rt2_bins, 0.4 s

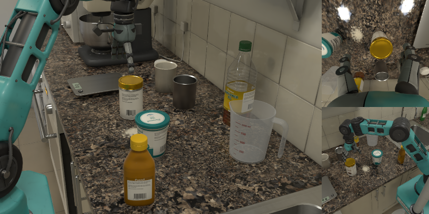R 431 374 200, 0 0 -100, 0 100 0, 106, tips 0 -64 121, 19 63 123, 0 62 123, -19 62 123. Camera 109 -703 611, 34 82 -45, 93 -37 2

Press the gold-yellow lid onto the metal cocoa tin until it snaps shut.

0 120 121 136 128 128 128 0 128 128 128 128 128 128 128 128 128 128 128 128
